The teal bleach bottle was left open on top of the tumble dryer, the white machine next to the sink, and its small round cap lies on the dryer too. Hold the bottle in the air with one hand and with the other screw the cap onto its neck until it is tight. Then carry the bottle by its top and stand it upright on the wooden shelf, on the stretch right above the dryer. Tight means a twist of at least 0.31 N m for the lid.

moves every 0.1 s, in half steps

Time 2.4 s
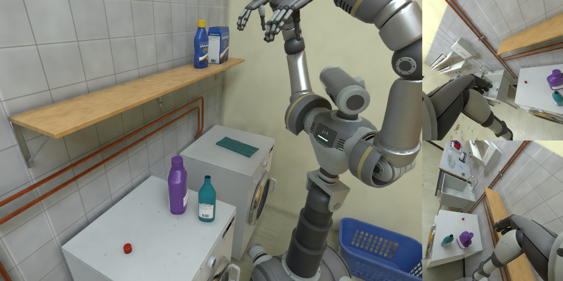C528 R542512512500600500406500466081t513490603i518589604m503590605r489590602l476588586e598531550 L550513425500600500594500534081t513510603i518411604m503411605r489410602l476412586e617518390

hold
R500504500 L500504500
R500512500e498512500 L500512500e489516494
R500522500e498524498 L500522500e480532492
R498532498e495534497 L496534499e476544493
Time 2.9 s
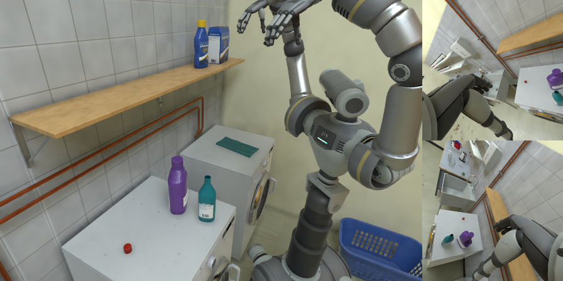C528 R542515512500600500406500466081t513490603i518589604m503590605r489590602l476588586e598534550 L550516425500600500594500534081t513510603i518411604m503411605r489410602l476412586e615522389

R496542499e494542501 L496544499e477550491
R494554499e491550506 L496554499e478554484
R496556499500500498500e491552506 L496556499e478554482
R496548499e490548500 L495548497500500498500e479550488
R495544497e489544496 L495544497e480548492
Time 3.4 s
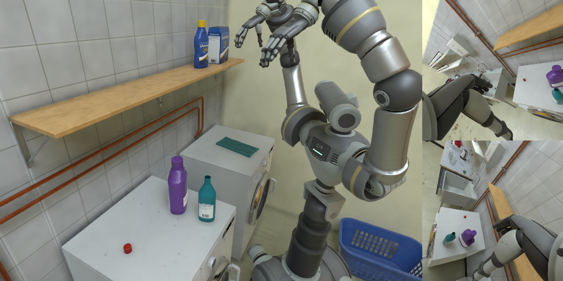C528 R541529511501600500406501466081t513490603i518589604m503590605r489590602l476588586e596547551 L549530425501600500594499535081t513510603i518411604m503411605r489410602l476412586e609536385

R495542497502500500500e487546497 L496544499e480546492
R496544499e487546497 L496546499502500498500e479546488
R496542499e487546497 L496542499e479546490
R496542499500500498500e485548497 L496542499e479544490
R496542499e483548498 L498542498e483542489
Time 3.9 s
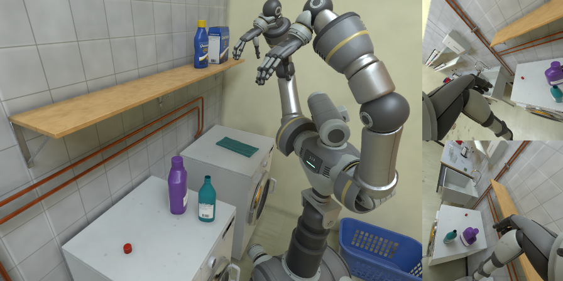C528 R540539511502600500406502466081t513490603i518589604m503590605r489590602l476588586e592559551 L548541424502600501594498534081t513510603i518411604m503411605r489410602l476412586e603548382

R498544498e484548500 L498544498e487540488
R500540498e483548498 L498540500e490538492
R500542498e481548498 L498542500e490536490
R498540500e483548498 L489546496502500498500e485538489
R500540500e483548496 L469556488503500493500e468546485
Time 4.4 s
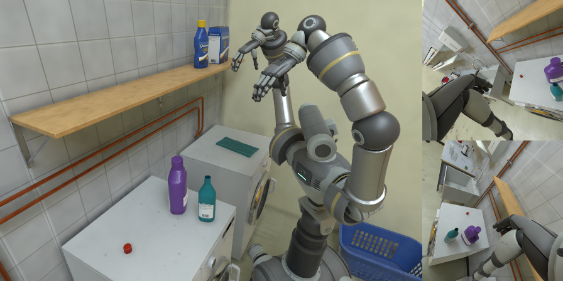C528 R539552511502600500406502466081t513490603i518589604m503590605r489590602l476588586e588572550 L546554424503600501594497534081t513510603i518411604m503411605r489410602l476412586e600558379

R502538500e483548496 L449564481504500491500e451554482
R502538500e487548495 L435572475504500489500e440558480
R505538503e498546492 L431576474503500487500e436560479
R509534504500500502500e506542489 L440570478503500487500e439558483
R511524506498500502500e506536482 L455554483504500491500e450550488
